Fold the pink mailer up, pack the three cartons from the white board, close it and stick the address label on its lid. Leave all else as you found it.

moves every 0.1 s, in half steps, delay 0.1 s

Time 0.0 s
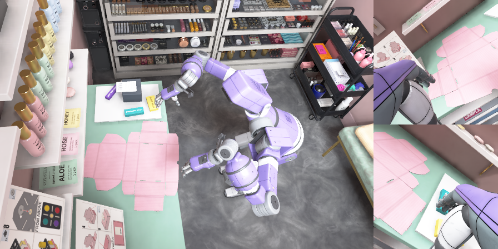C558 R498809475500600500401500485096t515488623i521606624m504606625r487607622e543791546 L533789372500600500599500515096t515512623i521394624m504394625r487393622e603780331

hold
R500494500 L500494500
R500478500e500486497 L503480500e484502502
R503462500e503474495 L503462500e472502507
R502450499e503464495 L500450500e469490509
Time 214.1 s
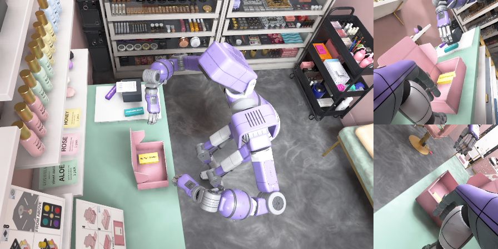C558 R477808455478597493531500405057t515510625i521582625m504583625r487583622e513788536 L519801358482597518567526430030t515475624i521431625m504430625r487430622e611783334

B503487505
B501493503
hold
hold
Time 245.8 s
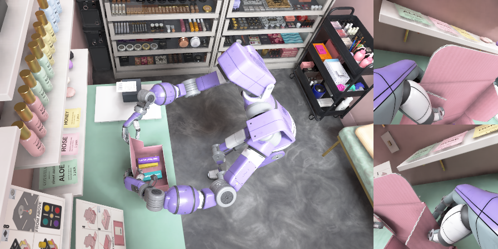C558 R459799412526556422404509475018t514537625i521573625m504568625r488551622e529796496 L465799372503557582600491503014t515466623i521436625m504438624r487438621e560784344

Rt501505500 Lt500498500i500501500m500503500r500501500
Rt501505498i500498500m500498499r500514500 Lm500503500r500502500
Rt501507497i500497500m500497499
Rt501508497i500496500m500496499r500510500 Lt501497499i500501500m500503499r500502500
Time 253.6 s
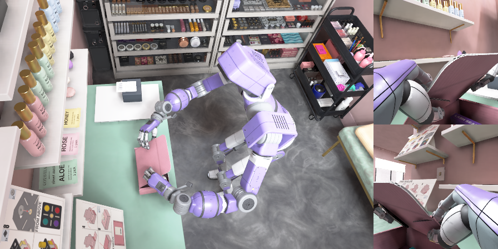C558 R476807408499562421431442456003t515537624i522555624m504555624r487559621e544809507 L484808375471566570580557479017t514467624i522435625m504436627r487439621e588803344

L520498445t501522499i499479499m500482498r501481500
L523494436t501525499i500481500m500484499r501487500
L523494439500500497500t501516500m500488500r500487500
L518488439502500493500t500506501i500497501r500492500
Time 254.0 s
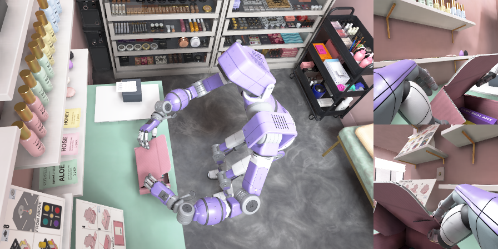C558 R476807408499562421431442456003t515537624i522555624m504555624r487558621e544809507 L489808363472566570580556479063t515492624i521413625m504416625r488419622e590801341

L516478446506498488500i500501500m500498500e506470472
L513470459508494481500i500502500e509464467
L512462473512490470500t500499500
L509452495518484455500
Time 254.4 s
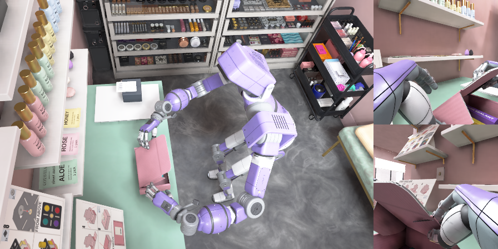C558 R476807408499562421431442456003t515537624i522555624m504555624r487558621e544809507 L492802353477566572587547484067t515494625i521412625m504413625r488412622e592795335

L510442510522478447500
L511440517522478444500
L508446517511480453500
L497462515477486480500
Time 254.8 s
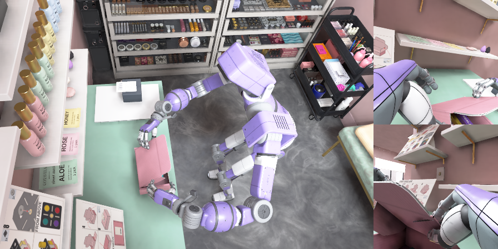C558 R476807408499562421431442456003t515537624i522555624m504555624r487558621e544809507 L495790355491561578599511503066t515494624i521412625m504413625r488412622e595783327

L490472516450492501500
L485476517441496509500
L487478518439498510500
L487478518436498510500
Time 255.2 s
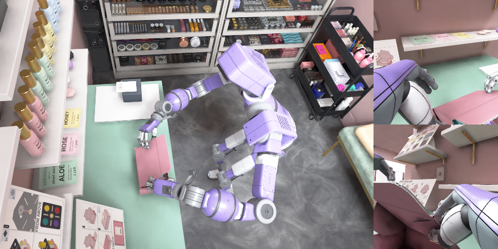C558 R476807408499562421431442456003t515537624i522555624m504555624r487558621e544809507 L493785357487585552599512505066t515494624i521412625m504413625r488412622e594772322

L487480518436496510500
L487482518438496511500
L488484514449498510500
L492490506473498504500
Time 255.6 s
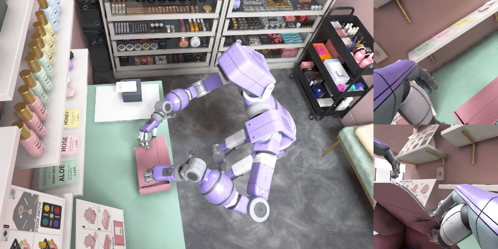C558 R476807408499562421431442456003t515537624i522555624m504555624r487558621e544809507 L490781360479597508598521499066t515494624i521412625m504413625r488412622e586769323

hold
hold
hold
hold
hold
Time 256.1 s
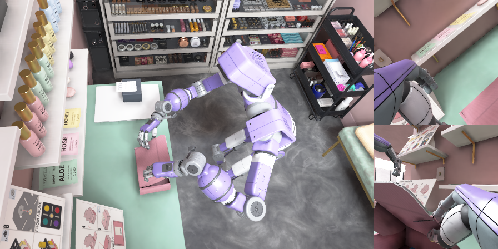C558 R476807408499562421431442456003t515537624i522555624m504555624r487558621e544809507 L490780360478598501598522498066t515494624i521412625m504413625r488412622e583769324

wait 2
Rt497518492i498488495m500495498r500499500 L486494540
Rt498523490i498485494m500494498r500498499 L474490580500498503500
Ri499485493m501493497 L474494595
Rt499524489i499484493r500498500 L482502596
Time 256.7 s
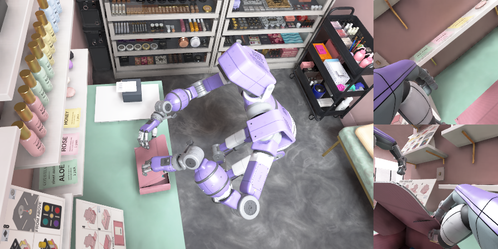C558 R476807408499562421431442456003t514537623i520555624m504555624r487557621e544809507 L487779368477597500597523499066t515494624i521413625m504413625r488412622e575772328

Ri499484493 L489510593
L496518585
Rm500493497r500498500 L505524570
L515530554501500504500
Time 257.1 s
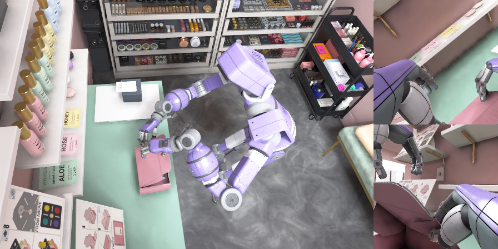C558 R476807408498562421431442456002t514537623i521555624m505555624r487555621e544809507 L485781388477597500597523499066t515494624i521413625m504413625r488412622e562777338

L522536531500500510500e518524501
Rr501498499 L526540513500500516500e540524486
L521546504501500520500
Rt499519493i499491496m500495498r500499500 L513550500500500523500
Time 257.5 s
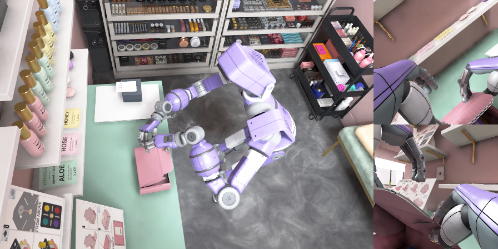C558 R476808408499562422431443456003t513536624i521553624m505555624r488554621e544809507 L489788396470595500595530500065t515492624i521413625m504413625r488412622e564782339

Rt500521492 L500550497499500521500
Rt502526489i499492496m500494497r500497499 L486550496499500521500t500504500
Rt505528488m500493496r501495498 L471544492499500521500t499506500
Rt508529488m500492496r501493497 L466536489499500521500t500508500
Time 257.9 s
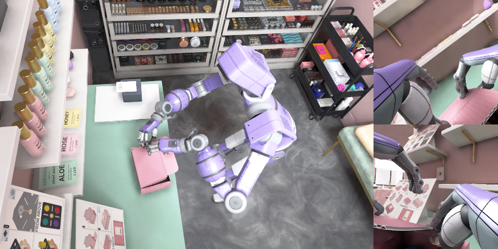C558 R476808408498562421432442456004t509534624i520549622m505556625r487559622e545809507 L488796396454589500589546500061t515489624i521413625m504413625r488412622e574789337

Ri500495498 L477528493500502513500t500510500
Rt511528489i500496499 Lt500508500
Rt512528489r501491496
Rt513529489i500497499
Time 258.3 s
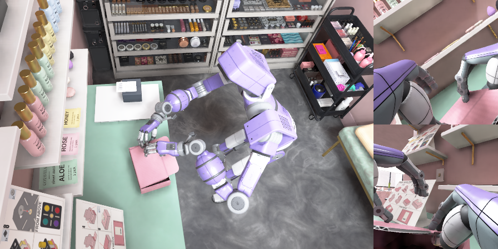C558 R476808408497561421432440457003t506534623i520548622m504557625r487562622e545810507 L484798395446584501584554499067t516494624i521413625m504413625r488412622e577791337

Lt499504501
Rt514529488m500490495r500492497 Lt498503501
hold
Rt516529488i500498499m500489495 Lt498502500
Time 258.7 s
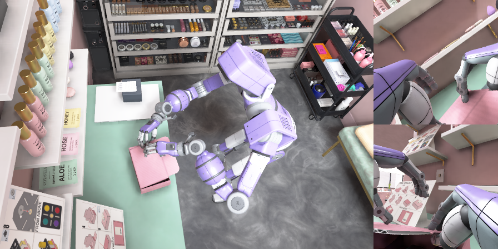C558 R476808408497560420433440457003t507534623i520548622m504558625r488562622e545810507 L484798395447585501585553499068t516496625i521413625m504413625r488412622e577791337

L493514495t498501500
R498494504504500489500 L496502498
R497498505504502486500t517529488 L499490498t498501500
R497500505504502486500 L500484500500500503500
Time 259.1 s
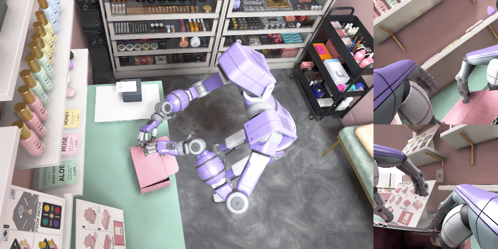C558 R476808408498560420431441458003t508535623i520549623m504557625r487561621e545810507 L484797395447585501585553499066t514493625i521413625m504413625r488412622e576791337

R498502504506502488500 L501482502500500497500
R497504502504502489500 L504480502499500493500
R495504504501502489500i499494498 L507482505500498487500t502508499
R495504504500502490500 L508484507501496482500t502509499e467480506
